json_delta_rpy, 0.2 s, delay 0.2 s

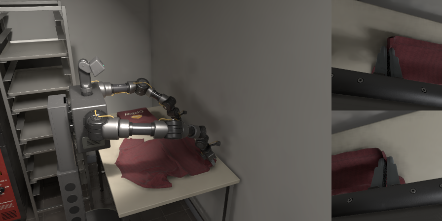R 759 -243 37, 45 2 -89, 4 -100 0, 4. L 741 188 39, 45 3 -89, 4 -100 -1, 3. Base. Camera -16 -1478 1079, 31 85 -43, 94 -34 1

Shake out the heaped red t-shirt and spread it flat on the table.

{"right": {"position": {"x": 6.6, "y": 3.3, "z": -4.5}, "rotation": {"roll": -0.5, "pitch": -0.8, "yaw": 0.8}, "grip": 0.05}, "left": {"position": {"x": -0.6, "y": 3.2, "z": -4.0}, "rotation": {"roll": -0.3, "pitch": 0.0, "yaw": 0.8}, "grip": 0.05}}
